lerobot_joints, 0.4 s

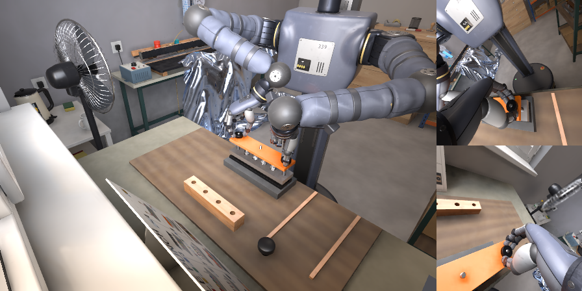R joints 106 17 -113 115 83 -101 158, 443 -99 134, 0 0 -100, 47 -88 0, 20, tips 13 29 124, 25 64 125, 5 65 125, -10 43 56, -22 42 51. L joints 90 22 -97 75 126 -97 -111, 480 84 133, 0 0 -100, 96 28 0, 21, tips 17 -28 124, 24 -65 126, 6 -64 125, -10 -43 56, -22 -42 51. Torso joints 645. Base. Camera 1083 280 596, -67 -48 -57, -58 81 -1
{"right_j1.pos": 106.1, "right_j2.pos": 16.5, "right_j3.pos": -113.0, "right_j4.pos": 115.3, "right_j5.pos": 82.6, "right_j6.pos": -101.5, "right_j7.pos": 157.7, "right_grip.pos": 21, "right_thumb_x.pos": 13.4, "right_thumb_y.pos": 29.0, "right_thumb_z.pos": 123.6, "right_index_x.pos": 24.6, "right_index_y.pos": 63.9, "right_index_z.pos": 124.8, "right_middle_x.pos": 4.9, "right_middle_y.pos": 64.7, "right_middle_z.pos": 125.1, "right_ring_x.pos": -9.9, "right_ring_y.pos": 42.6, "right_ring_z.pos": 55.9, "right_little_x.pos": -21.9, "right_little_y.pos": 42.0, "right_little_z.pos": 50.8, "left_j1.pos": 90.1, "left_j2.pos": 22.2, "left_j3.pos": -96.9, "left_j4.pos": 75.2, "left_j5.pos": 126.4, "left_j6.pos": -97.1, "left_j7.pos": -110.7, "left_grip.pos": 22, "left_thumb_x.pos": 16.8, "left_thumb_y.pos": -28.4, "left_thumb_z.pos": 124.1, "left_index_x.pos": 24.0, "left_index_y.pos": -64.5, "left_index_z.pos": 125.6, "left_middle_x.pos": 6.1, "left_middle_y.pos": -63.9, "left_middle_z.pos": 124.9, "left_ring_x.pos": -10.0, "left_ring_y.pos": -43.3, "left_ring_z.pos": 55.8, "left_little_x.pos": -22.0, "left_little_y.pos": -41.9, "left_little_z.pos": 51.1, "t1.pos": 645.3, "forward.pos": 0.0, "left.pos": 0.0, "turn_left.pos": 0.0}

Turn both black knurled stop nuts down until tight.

{"right_j1.pos": 106.4, "right_j2.pos": 17.0, "right_j3.pos": -113.4, "right_j4.pos": 116.7, "right_j5.pos": 80.9, "right_j6.pos": -100.6, "right_j7.pos": 155.7, "right_grip.pos": 22, "right_thumb_x.pos": 13.5, "right_thumb_y.pos": 27.1, "right_thumb_z.pos": 123.8, "right_index_x.pos": 25.4, "right_index_y.pos": 65.6, "right_index_z.pos": 124.6, "right_middle_x.pos": 4.9, "right_middle_y.pos": 66.5, "right_middle_z.pos": 125.3, "right_ring_x.pos": -9.9, "right_ring_y.pos": 41.8, "right_ring_z.pos": 55.9, "right_little_x.pos": -21.4, "right_little_y.pos": 41.6, "right_little_z.pos": 51.1, "left_j1.pos": 90.1, "left_j2.pos": 23.4, "left_j3.pos": -97.1, "left_j4.pos": 76.1, "left_j5.pos": 127.1, "left_j6.pos": -95.3, "left_j7.pos": -108.2, "left_grip.pos": 23, "left_thumb_x.pos": 17.1, "left_thumb_y.pos": -26.7, "left_thumb_z.pos": 124.1, "left_index_x.pos": 23.8, "left_index_y.pos": -66.3, "left_index_z.pos": 125.6, "left_middle_x.pos": 5.9, "left_middle_y.pos": -65.8, "left_middle_z.pos": 125.0, "left_ring_x.pos": -10.1, "left_ring_y.pos": -43.6, "left_ring_z.pos": 55.6, "left_little_x.pos": -21.6, "left_little_y.pos": -41.9, "left_little_z.pos": 51.2, "t1.pos": 645.9, "forward.pos": 0.2, "left.pos": 0.0, "turn_left.pos": 0.0}
